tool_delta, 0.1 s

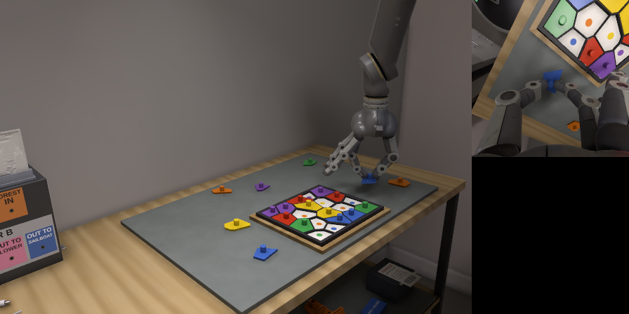R 349 402 1017, 0 100 0, -97 -1 24, 10, tips 0 -17 176, 30 113 167, 0 16 178, -30 111 168. Base. Camera 487, -1 32 95, 100 4 0

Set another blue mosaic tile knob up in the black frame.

R516509500501500545490t500503499i500503497m500497499r500500500 B500500500
